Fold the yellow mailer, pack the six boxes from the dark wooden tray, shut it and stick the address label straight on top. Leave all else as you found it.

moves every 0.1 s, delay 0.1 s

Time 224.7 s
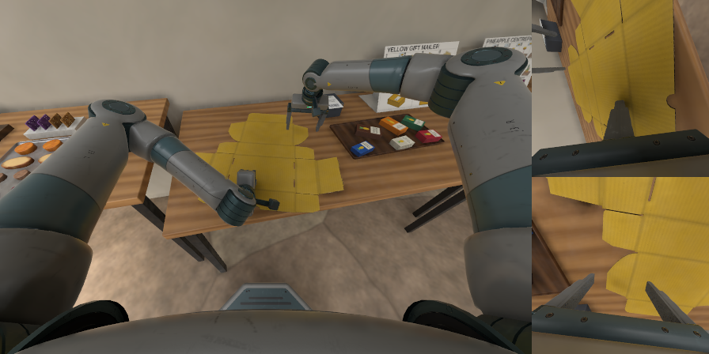C552 R541619420502594533400499509119e595535337 L488629352507565575494576435000e413559339 E500551

R497535516
R500523506
R500512501502500500496
R499511500
R497511500500500499496
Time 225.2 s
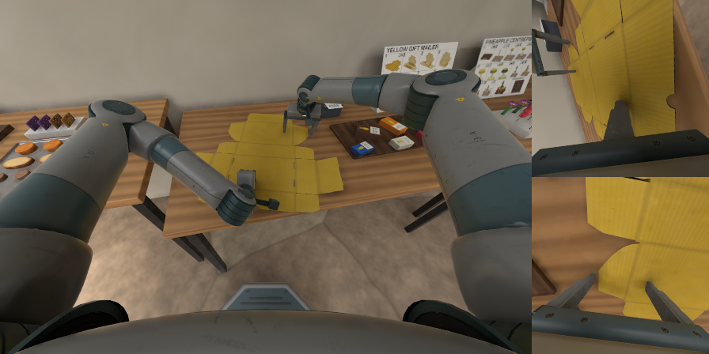C552 R539630428501592538400498509116e590544340 L488629353507565576495576435000e413559340 E500551

R497510500499500499500
R498510500499500499496
hold
R499510500499500499496
hold
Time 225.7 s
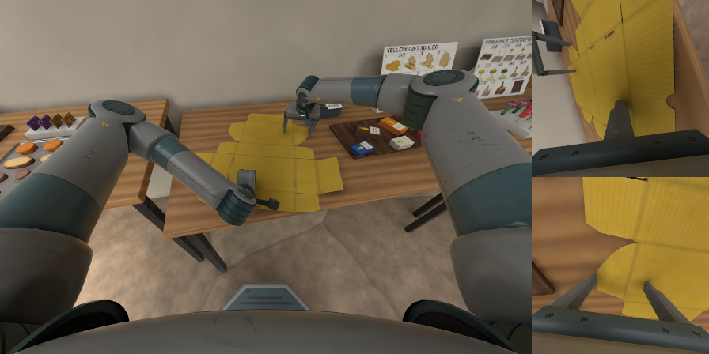C552 R538630428501592538400498509107e589544341 L488629353507565576495576435000e413559340 E500551

R500510500499500498496
R499507500499500492500
R498503500498500485496e465495508
R497500500498500479500
R495498500498500476500
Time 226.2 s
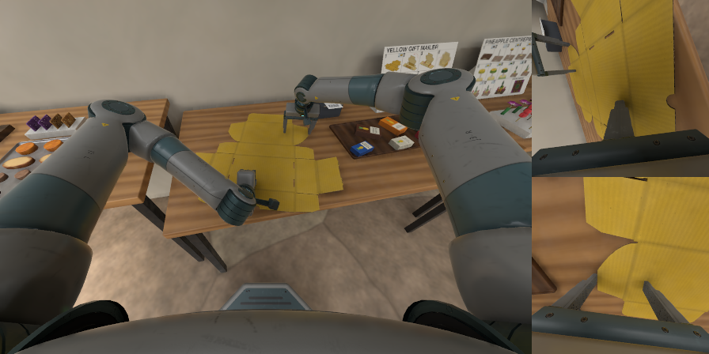C552 R538629429508593537401505509106e583541342 L488629353507565576494576435000e413559340 E500551

R494498501498500476500
R493498501497500476496
R491498501497500476500
R490498501498500476496
R489499501498499476500
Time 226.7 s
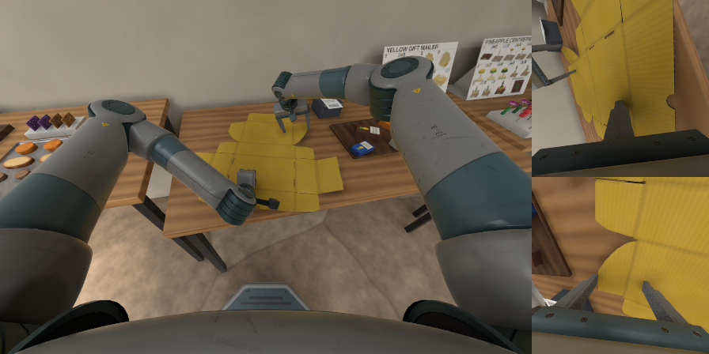C552 R536624429536587534407535509101e562540344 L488629353507565576495576435000e413559340 E500551

R488500501498499477496
R487501501498500477500
R486499501499500479496
R486483498499500487496e460512493
R488465495499500497496e492486498
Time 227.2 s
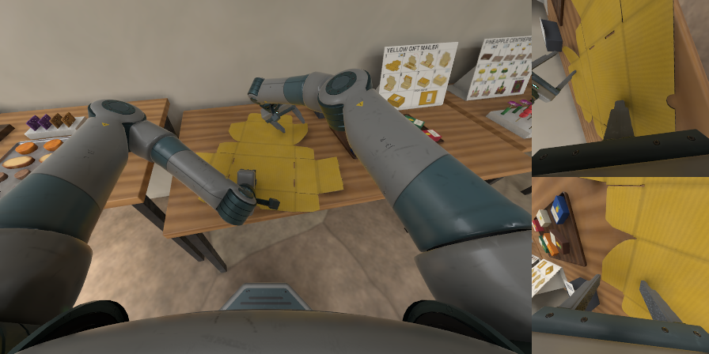C552 R533622429559575531420560507091e542546343 L489629353507565576495576435000e413559340 E500551

R501459494497501514500e539463505
R519459495495502528496
R532469495493503539500
R536476496492504544496
R535481496493504546500
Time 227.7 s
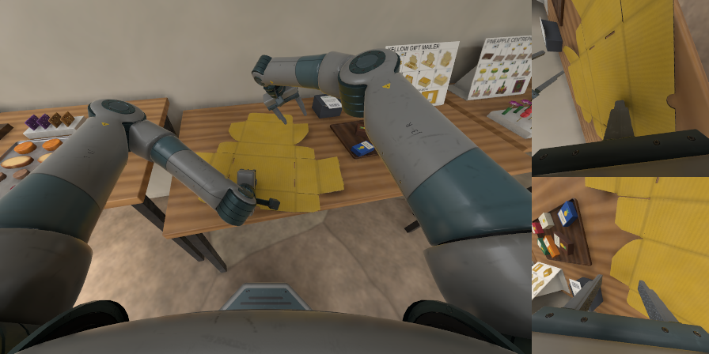C552 R535609427545585527411546506083e556535343 L489628352507565575495576435000e414559340 E500551

R533485497495504547496
R529493496499503547500
R526500495502504547496
R522507494506504546500
R519513493509505546496
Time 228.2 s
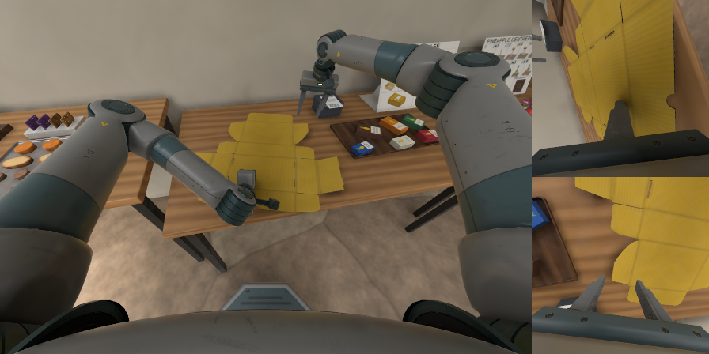C552 R547605425488597521401486509071e596537337 L488628352507565575495576435000e413559339 E500551

R516518492512506545500
R514521492513507545496
R512523492514507545500
R513523493514507542496e537574453
R511517495511506531500e522554466
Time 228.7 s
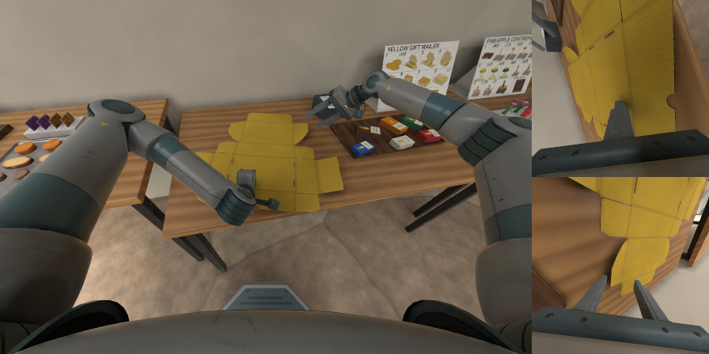C552 R552613422437569535428431509063e626561320 L488628352507565575494576435000e413559340 E500551

R509509498507505518496
hold
R501501500501501503496
hold
R499500500500500500496
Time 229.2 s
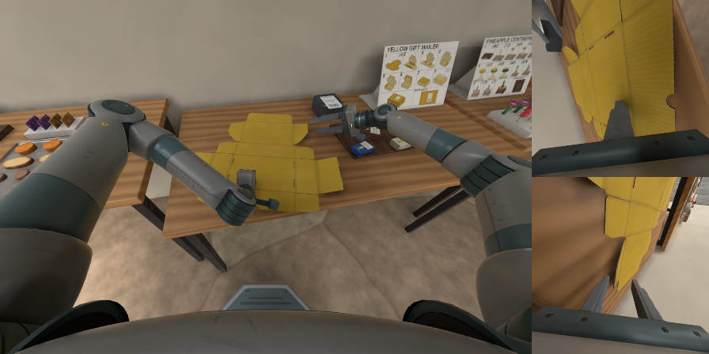C552 R555617421424546545450413504051e632575311 L488629352507565575494576435000e413559340 E500551

R499500499
R499500499500500500496
hold
R497502501500500500496
R488510506500500501500
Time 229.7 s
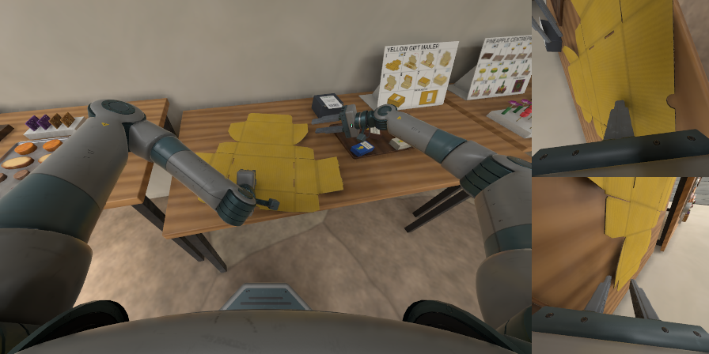C552 R555617421423546545450413504039e632575311 L488629352507565575494576435000e413559340 E500551

R478517512500500502496
R470519516
R468517518500500501496
R471513516
R476510513500500499496
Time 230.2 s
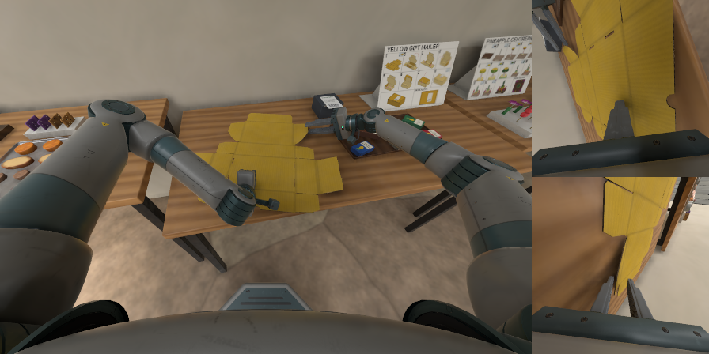C552 R547623426422545544452412504031e625579315 L488629352507565575494576435000e413559340 E500551

R485506508
R492503504500500499496
hold
R498500501500500500496
R498500500
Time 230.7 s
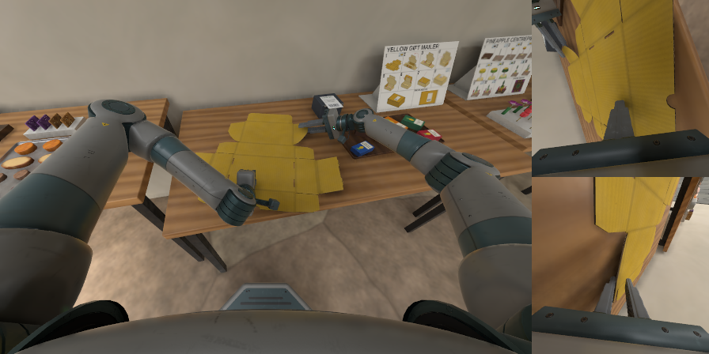C552 R542626429423545544451413504019e619581319 L488629352507565575494576435000e413559340 E500551

R499499500500500500496
hold
R499499499500500500496
hold
R499499499500500500497
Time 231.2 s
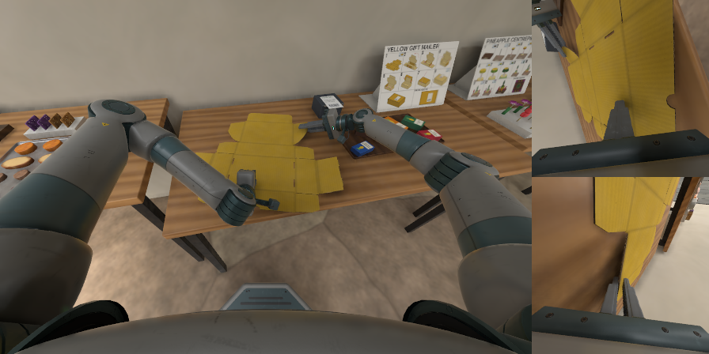C552 R541626429422545544451413504011e619581319 L488629352507565575494576435000e413559340 E500551

hold
R499500500500500500497
hold
R499499500
hold
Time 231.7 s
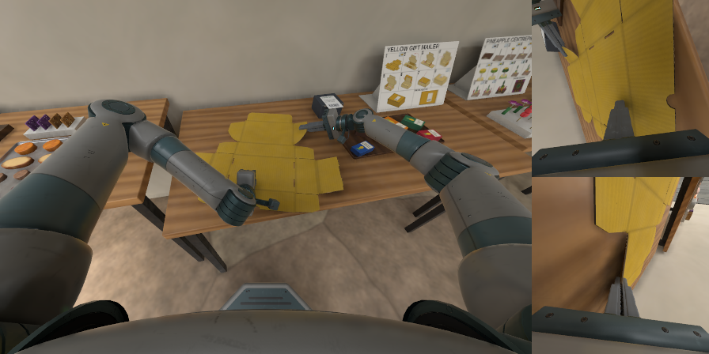C552 R541626429422545544452413504002e619581319 L488629352507565575494576435000e413559340 E500551

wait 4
R499495499503500500500
R499490498507498500500
R499478495514496500500
R499467491521493499500
R498459485525489498500
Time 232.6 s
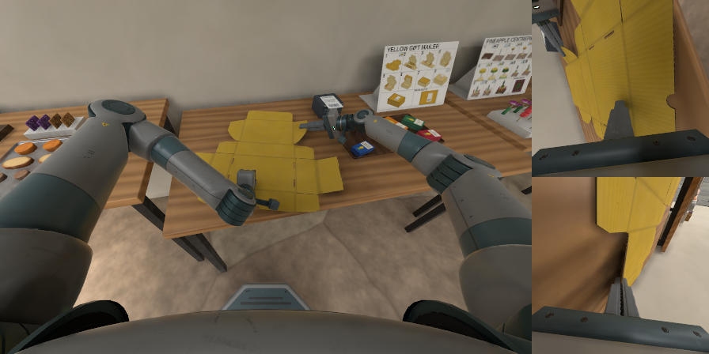C552 R541622428422541547451413496002e622582317 L488629352507565575494576435000e413559340 E500551

R498455481527486497506
R498452475527484495500
R498452469528483494500
R497453463529482492500
R497457459529482491500
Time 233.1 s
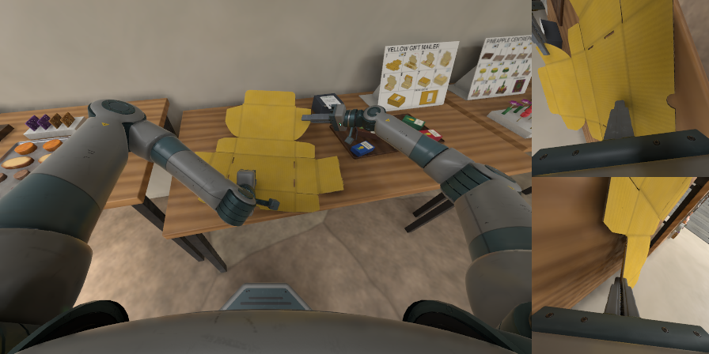C552 R541606422416530546451422461003e628583311 L488629352507565575494576435000e413559339 E500551

R497462456531479493500
R498468454531475495500
R498474453533472497500
R498477453534469496500
R497482452535468494500
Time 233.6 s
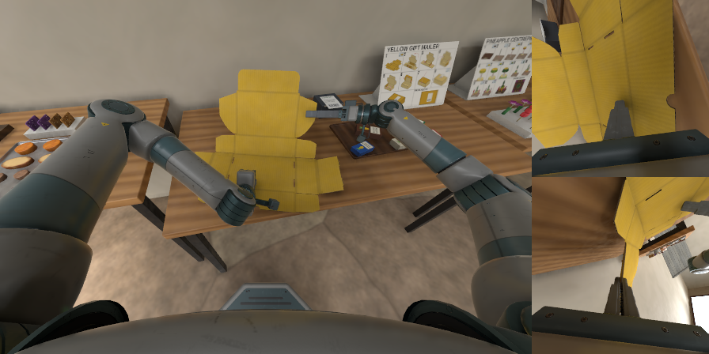C552 R540592405408520532462452421003e633586305 L488629352507565575494576435000e413559340 E500551

R496485451535468491500
R496490450536469487500
R495494450537470484500
R495498450537471482500
R494503451537472481500e506481504
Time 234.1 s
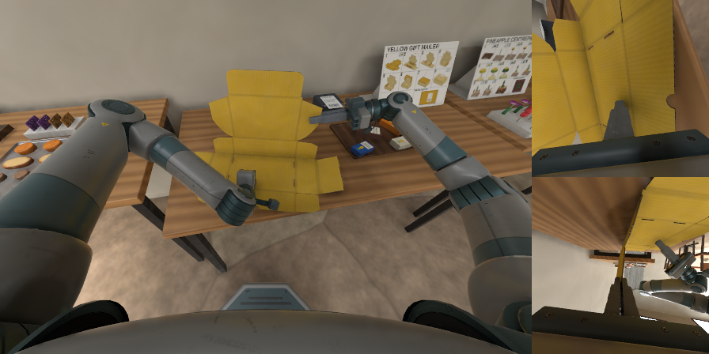C552 R538586384403525500501505400003e632586306 L488629352507565575494576435000e413559340 E500551

R494507452537474480500
R493510454536477479500
R493513457535480478500
R493515460533482477500
R493517465531485478500
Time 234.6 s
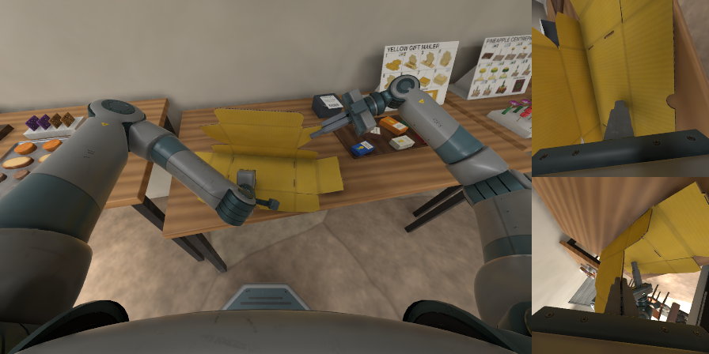C552 R536589368414550490536544418002e635580305 L488629352507565575494576435000e413559340 E500551

R494517469528488480500 L499509499
R495518473525494484500
R496517476522498490500
R498512483515500494500
R499504492506501499500
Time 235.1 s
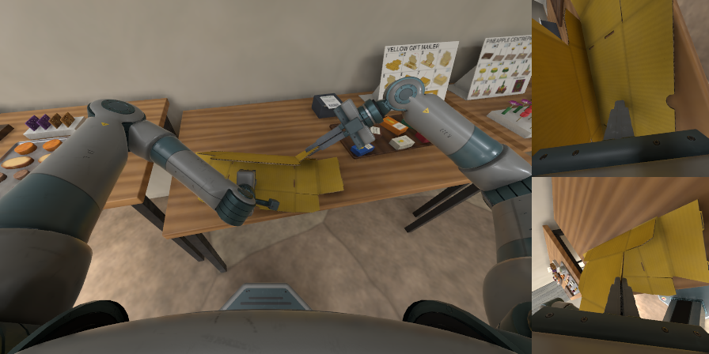C552 R534597355430571504559561447002e642577299 L488629352507565575494576435000e413559340 E500551

R502494506492506507500
R504484519479511517500
R506477531468517524500
R507474540461521528500
R506475547457524528500
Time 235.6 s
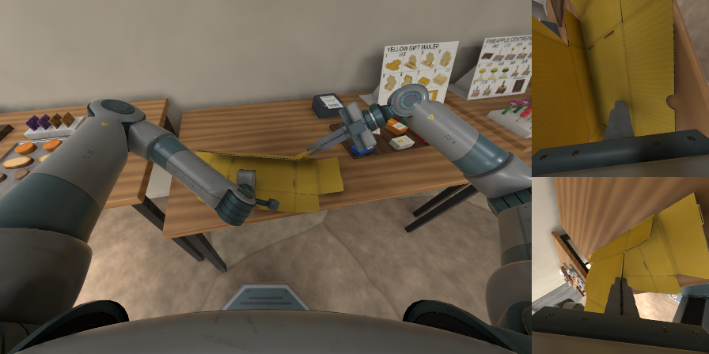C552 R535595358422562502546559433002e642579298 L488629352507565575494576435000e413559340 E500551

R506478551455525527500
R505482554454526525500
R504487556455526522500
R503493556457523519500
R502498556459521518500
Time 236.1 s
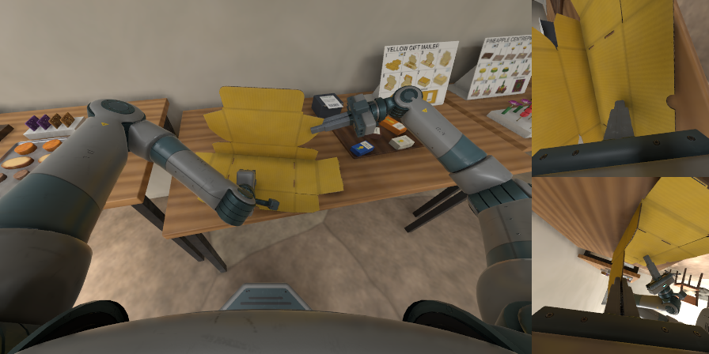C552 R538587378406534503503515401003e636585301 L488629352507565575494576435000e413559340 E500551

R501502552464517516500
R501505546469514513517e479505518
R500504532479509509500e485502513
hold
hold
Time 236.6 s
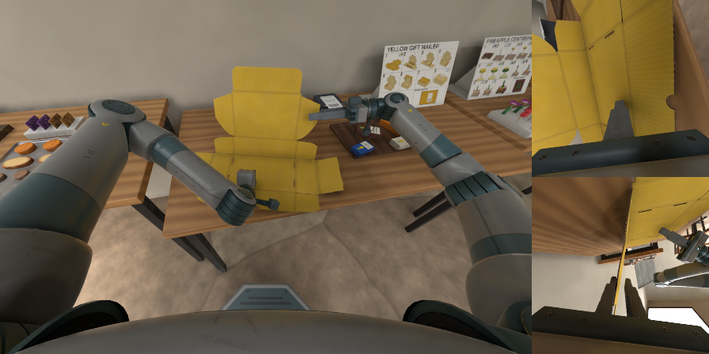C552 R539588397402519511483467407020e629586309 L488629352507565575494576435000e413559340 E500551

R502500502498502501500
R514499501498501501500
R529498502496501502504
R541496503495501502500
R543496502495501502500
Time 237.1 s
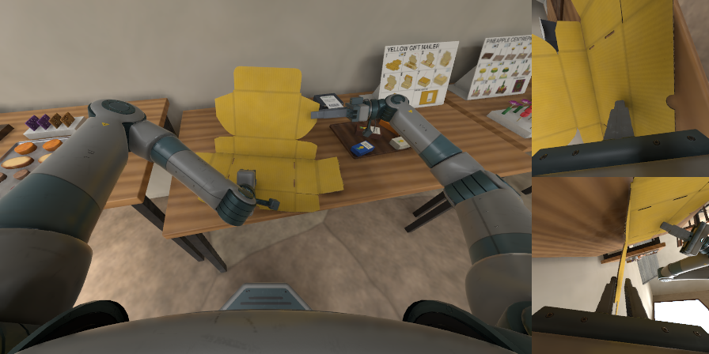C552 R545588399402516513482460410024e630586308 L488629352507565575494576435000e413559340 E500551

R532496501
R518498500498500501500
R506499500
hold
hold
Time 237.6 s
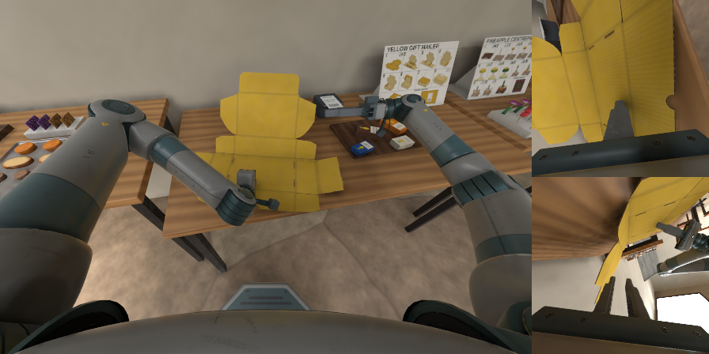C552 R555587400402515513482457412024e631584307 L488629352507565575494576435000e413559340 E500551

hold
hold
hold
R501502498508495495497
R503505496517490491500
R504507495524486487497
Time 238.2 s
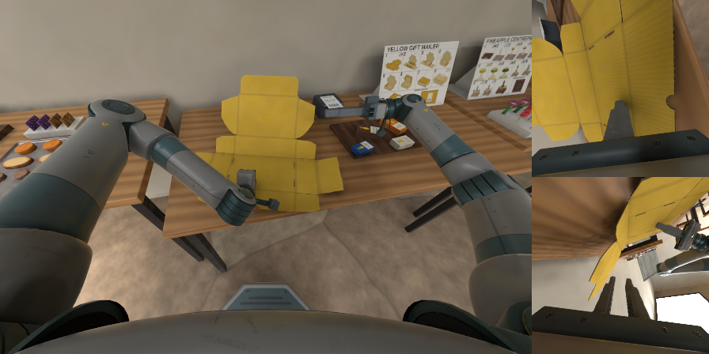C552 R555587400402516512482458411021e631584307 L488629352507565575494576435000e413559340 E500551

R505507494526485485494
R506508494527484485500
R506507494527484485500
R505508494527484485500
R505508494527484484495
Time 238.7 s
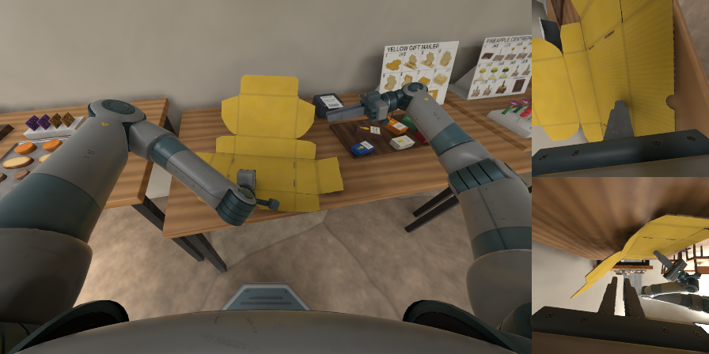C552 R558590397405532501497493400015e628579313 L488629352507565575494576435000e413559340 E500551

R506508494527484484500
R506508494527483484500
R506509494527483485500
R505509495527483485497
R505510495527483485500
